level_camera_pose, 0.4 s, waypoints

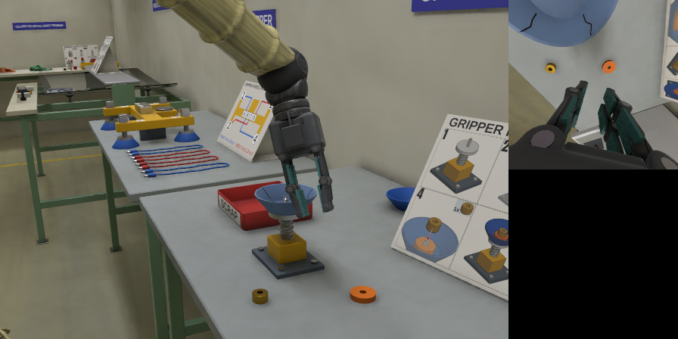R 90 291 822, 19 92 -35, 94 -27 -19, 30. Camera 458, -1 27 96, 100 3 0
R522573456519592465594473481030

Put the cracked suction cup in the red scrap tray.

R499561478546586477583449477025
